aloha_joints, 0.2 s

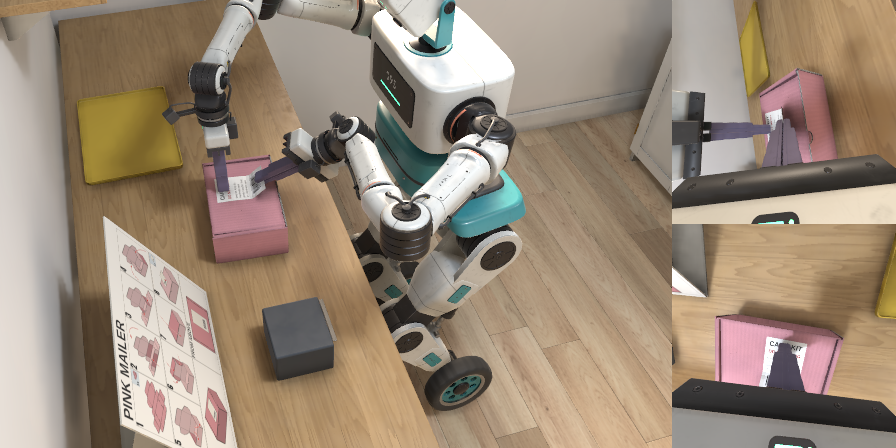R joints 111 11 -108 70 -63 79 64, 530 -17 96, 1 10 -99, -15 -98 -11, 0. L joints 94 37 -97 137 -143 67 5, 444 -4 101, 65 -45 -61, -64 11 -76, 0. Torso joints 267. Base. Camera 748 1175 1199, -26 -65 -72, -93 37 1
[1.645, 0.641, -1.695, 2.395, -2.492, 1.173, 0.092, 0.00, 1.934, 0.186, -1.889, 1.228, -1.100, 1.378, 1.112, 0.00, 0.267, 0.000, 0.000, 0.000]

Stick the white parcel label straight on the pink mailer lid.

[1.643, 0.642, -1.696, 2.393, -2.493, 1.170, 0.090, 0.00, 1.918, 0.189, -1.897, 1.241, -1.111, 1.355, 1.118, 0.00, 0.267, 0.000, 0.000, 0.000]
